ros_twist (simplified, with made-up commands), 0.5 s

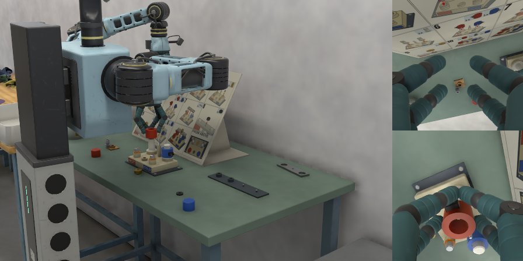R 280 129 883, 0 0 -100, 97 -26 0, 0, tips 19 -5 130, 19 8 130, -19 25 131, -19 -23 131. L 402 284 1033, 0 0 -100, -17 -99 0, 24, tips 19 20 131, 19 -20 131, -19 -19 131, -19 19 131. Base. Camera -462 -1439 1354, 49 83 -27, 86 -51 -1

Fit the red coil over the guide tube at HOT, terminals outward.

right_twist: {linear: {x: -0.001, y: 0.003, z: -0.015}, angular: {x: 0.01, y: -0.01, z: 0.09}}
right_gripper: {position: 0.000}
right_thumb: {thumb_x: 0.000, thumb_y: 0.000, thumb_z: 0.000}
right_index: {index_x: 0.000, index_y: 0.000, index_z: 0.000}
right_middle: {middle_x: 0.000, middle_y: 0.000, middle_z: 0.000}
right_ring: {ring_x: 0.000, ring_y: 0.000, ring_z: 0.000}
left_twist: {linear: {x: 0.000, y: 0.000, z: 0.000}, angular: {x: 0.00, y: 0.00, z: 0.00}}
left_gripper: {position: 0.024}
left_thumb: {thumb_x: 0.000, thumb_y: 0.000, thumb_z: 0.000}
left_index: {index_x: 0.000, index_y: 0.000, index_z: 0.000}
left_middle: {middle_x: 0.000, middle_y: 0.000, middle_z: 0.000}
left_ring: {ring_x: 0.000, ring_y: 0.000, ring_z: 0.000}
cmd_vel: {linear: {x: 0.000, y: 0.000}, angular: {z: 0.000}}
